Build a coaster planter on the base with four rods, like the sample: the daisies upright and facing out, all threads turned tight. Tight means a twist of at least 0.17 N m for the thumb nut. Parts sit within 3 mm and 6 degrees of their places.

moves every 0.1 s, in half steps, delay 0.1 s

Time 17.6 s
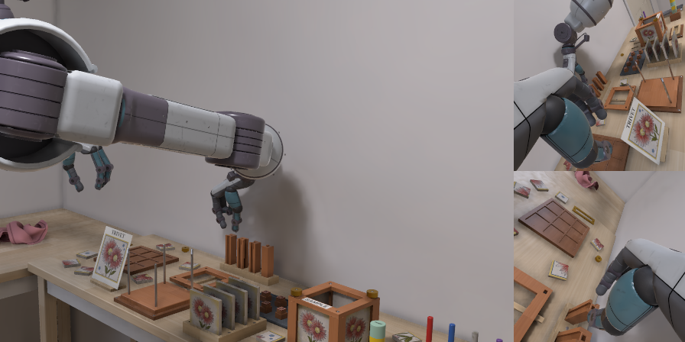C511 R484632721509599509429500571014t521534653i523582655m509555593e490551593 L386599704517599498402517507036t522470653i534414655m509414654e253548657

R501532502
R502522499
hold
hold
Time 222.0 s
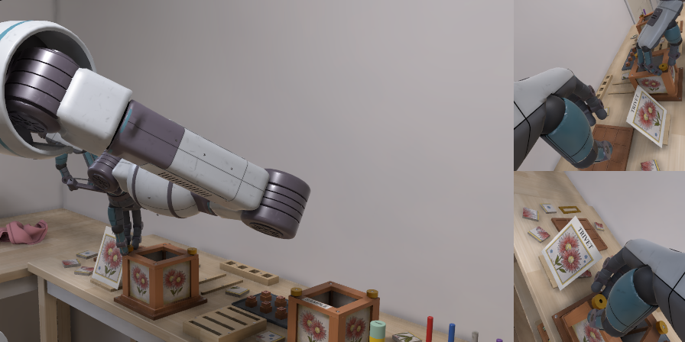C511 R422628656505600501517498599027t521534653i534582654m509582654e514576565 L379600713517599498402517508037t522470653i534413655m509414654e246512680

R504498499499416508500
R503500500498422507500
R502498503497430505500e521426511
R502496503498434504500
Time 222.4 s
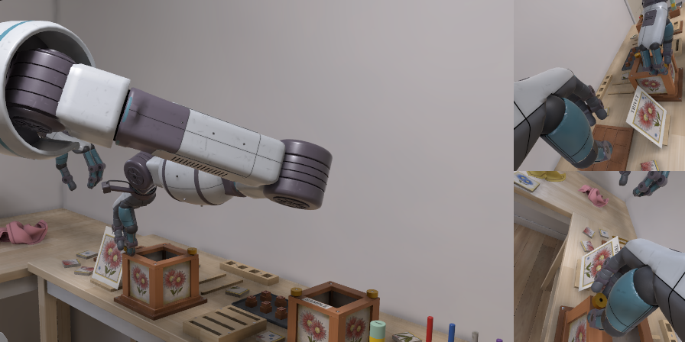C511 R423628655501600502449499586027t521534653i534582654m509582654e523559559 L379600712517599498402517508037t522470653i534413655m509414654e246512680

R502498503498436504500
R501500502498436504500e502450544
R502498503498436501500
R501498504498436501500
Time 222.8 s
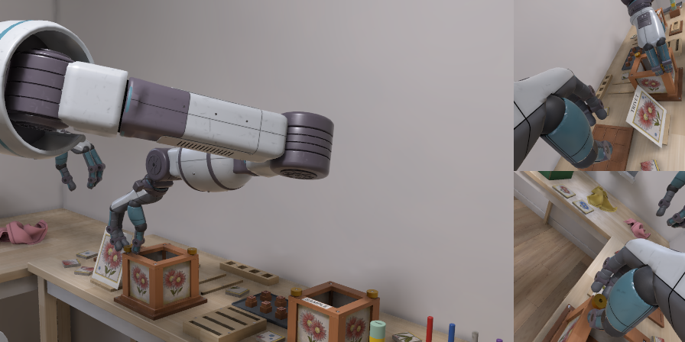C511 R423627655498600501415498553027t521534653i534582654m509582654e525547566 L379600712517599498402517508037t522470653i534413655m509414654e246512680

R500500503498432501500e484492554
R498500501498426501500
R498498501498420501500e470504572
R498500501497410500500
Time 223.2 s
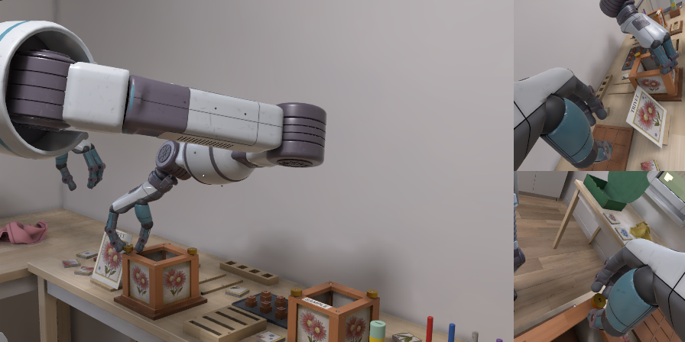C511 R424627656498600501400498506027t521534653i534582654m509582654e522545576 L379600713517599498402517508037t522470653i534413655m509414654e246512680

R498500504499400498500e451504600
R495500504499396498500
R497500502498394497500e436492606
R497498502498392497500
